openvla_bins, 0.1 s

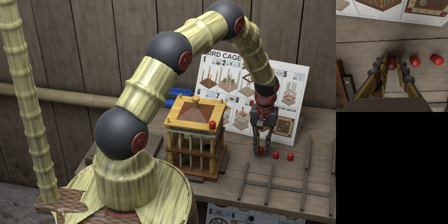R 342 133 1908, 4 82 58, 96 13 -25, 20. Base. Camera 1261, -4 -81 -58

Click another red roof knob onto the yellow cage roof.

124 115 119 128 128 128 1 128 128 128
